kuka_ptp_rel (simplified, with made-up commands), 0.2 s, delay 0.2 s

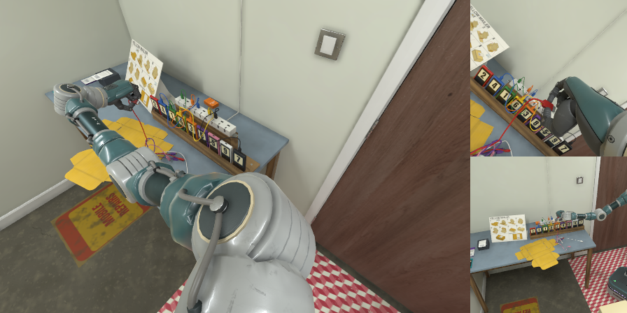R joints 55 25 21 43 -69 -85 70, 531 -667 1141, -25 -43 -87, -26 -84 48, 4, tips 18 33 107, 19 59 108, 7 45 63, -10 43 56, -22 42 51. Torso joints 883. Base. Head -80 49. Camera 69 -83 1601, 11 -65 -76, -98 -18 0

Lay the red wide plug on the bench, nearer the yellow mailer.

PTP_REL {A1 0.65, A2 0.03, A3 -0.41, A4 1.47, A5 -0.25, A6 -0.77, A7 -1.64}
GRIP(0.0)
